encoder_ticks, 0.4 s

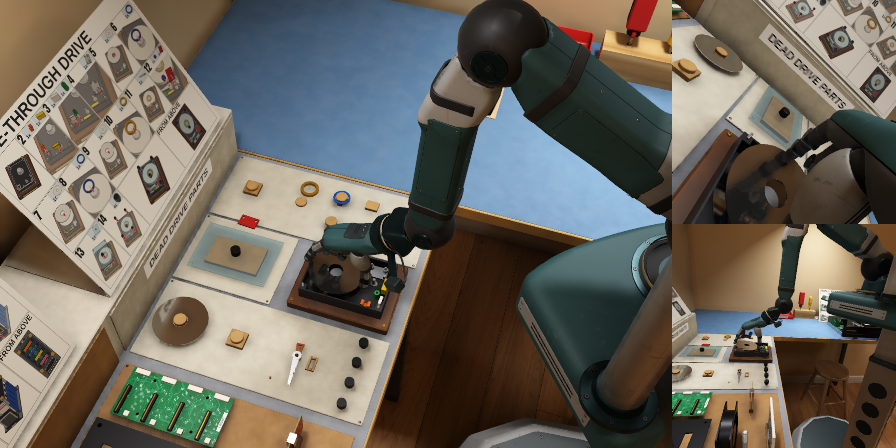R joints -47 54 124 -44 0, 385 368 51, 11 12 -99, 68 72 16, 61, tips 15 -4 124, 15 100 125, 6 43 67. Torso joints 740. Base. Camera -340 606 1145, 59 -19 -79, -31 -95 0
1516,2658,3463,1544,2050,61,15,-4,124,15,100,125,6,43,67,740,0,0,2048

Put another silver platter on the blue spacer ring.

1514,2670,3463,1522,2042,46,15,3,125,16,94,127,6,43,67,740,0,0,2048
